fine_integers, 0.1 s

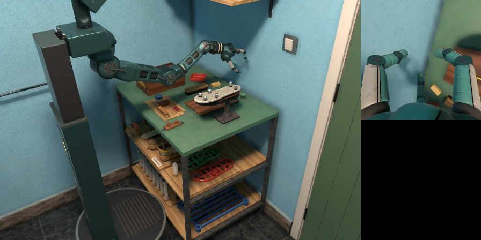R 826 -19 202, 61 -24 -75, -70 29 -66, 66, tips 0 -41 152, 36 21 152, -36 21 153. Base. Camera -256 -1260 913, 40 73 -55, 86 -51 -5
82573,-1911,20249,-14609,21708,-8028,6640,0,-4116,15231,3595,2076,15208,-3622,2091,15255,0,0,0

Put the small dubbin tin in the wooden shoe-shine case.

82877,-2714,19104,-14742,21829,-7964,6662,0,-4190,15230,3661,2133,15210,-3614,2086,15261,2,0,-4
